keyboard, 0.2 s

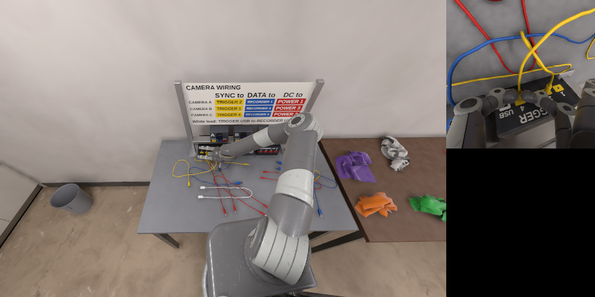R -45 941 670, -28 83 49, -94 -34 4, 4, tips 0 -16 159, 30 123 158, 0 11 161, -30 127 155. Base. Camera 989, 0 79 62, 100 0 0

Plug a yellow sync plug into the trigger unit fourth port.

> w3 x4
